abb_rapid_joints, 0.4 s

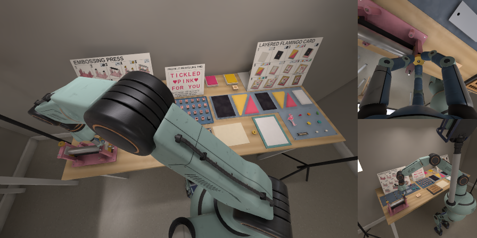R joints -61 45 72 -8 61 156, 280 539 132, -2 -1 -100, -2 -100 1, 16, tips 0 -15 145, 19 6 146, -10 9 145. Torso joints 267. Base. Camera 36 202 694, 47 -7 -88, -14 -99 0
MoveAbsJ [-61.1,44.7,71.5,-7.5,60.7,155.5], vmax, fine, tool0;
g_MoveTo 16.1;
Set_thumb [0.0,-14.9,144.6];
Set_index [18.7,5.7,145.8];
Set_middle [-10.2,9.2,145.0];
Set_torso [267.2];
Set_base [0.0,0.0,0.0];

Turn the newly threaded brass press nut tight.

MoveAbsJ [-60.9,44.4,71.8,-7.9,60.5,167.5], vmax, fine, tool0;
g_MoveTo 34.1;
Set_thumb [2.0,17.1,121.7];
Set_index [-28.3,-7.4,105.8];
Set_middle [22.6,-19.3,108.9];
